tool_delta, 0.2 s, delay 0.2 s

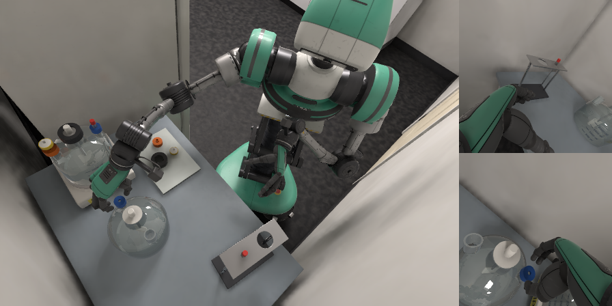R -218 704 256, -1 100 1, -70 0 -72, 39, tips 15 20 124, 24 74 125, 7 74 126, -10 41 66, -21 39 59. L 181 741 365, -82 48 -32, -40 -9 91, 96, tips 15 12 123, 21 -106 124, 4 -106 125, -13 -107 122, -28 -104 102. Base. Camera 893, 11 85 52, 99 -13 0

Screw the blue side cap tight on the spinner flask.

R500501500499501450501t500499500i500500500m500500500r500500500l500500500 L500500500 B500500500
